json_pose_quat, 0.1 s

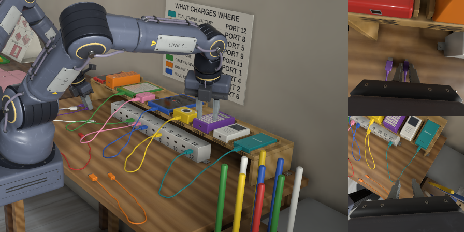R 444 -446 263, 28 19 -94, 56 -83 0, 30. L 564 365 16, 38 -1 -93, -1 -100 0, 15. Base. Camera -403 -1260 696, 62 70 -35, 76 -65 5
{"right": {"position": [0.444, -0.446, 0.263], "rotation": [0.052, -0.941, -0.291, -0.166], "gripper": 0.030}, "left": {"position": [0.564, 0.365, 0.016], "rotation": [0.002, 0.981, -0.002, 0.192], "gripper": 0.015}, "base": [0.000, 0.000, 0.000]}

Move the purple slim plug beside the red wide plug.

{"left": {"rotation": [0.001, 0.982, -0.002, 0.191], "gripper": 0.000}}
